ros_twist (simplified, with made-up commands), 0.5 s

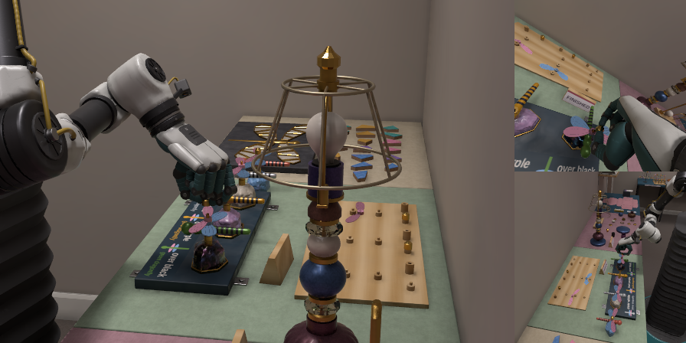R 184 -404 117, 0 0 -100, 0 -100 0, 3, tips 18 34 106, 18 58 108, 7 45 62, -10 42 56, -22 42 51. Base. Camera -776 -941 526, 86 40 -30, 42 -91 0

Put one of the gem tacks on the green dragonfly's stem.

twist: {linear: {x: 0.004, y: -0.003, z: -0.033}, angular: {x: -0.01, y: 0.01, z: 0.00}}
gripper: {position: 0.000}
thumb: {thumb_x: 0.000, thumb_y: -0.002, thumb_z: 0.001}
index: {index_x: 0.000, index_y: -0.002, index_z: -0.002}
middle: {middle_x: 0.000, middle_y: 0.000, middle_z: 0.000}
ring: {ring_x: 0.000, ring_y: 0.000, ring_z: 0.000}
little: {little_x: 0.000, little_y: 0.000, little_z: 0.000}
cmd_vel: {linear: {x: 0.000, y: 0.000}, angular: {z: 0.000}}
